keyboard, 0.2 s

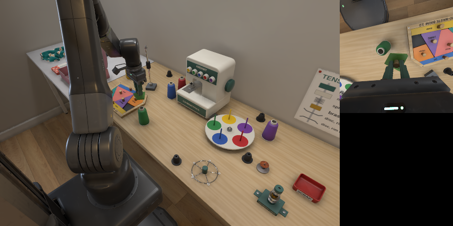R -182 550 800, 0 100 0, -60 1 80, 17. Base. Camera 709, -3 66 75, 100 5 0

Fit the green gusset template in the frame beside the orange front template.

> a30 f10 w21 e14 x17
